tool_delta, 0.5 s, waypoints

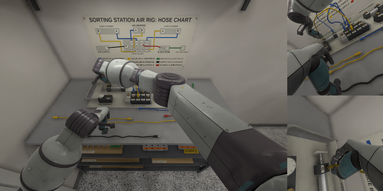R -290 572 734, 28 91 31, -73 -1 68, 2, tips 21 48 153, 35 72 154, 9 69 154. L -209 577 349, 0 100 5, 10 5 -99, 35, tips 23 -20 140, 23 -96 142, 9 -54 93. Base. Head 0 45. Camera 665, 0 71 71, 100 0 0

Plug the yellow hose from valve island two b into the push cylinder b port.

R502499507500500500498t502516495i497490496m500493497 L500499500500500500501t500500500i500499500m500500500 B500500500
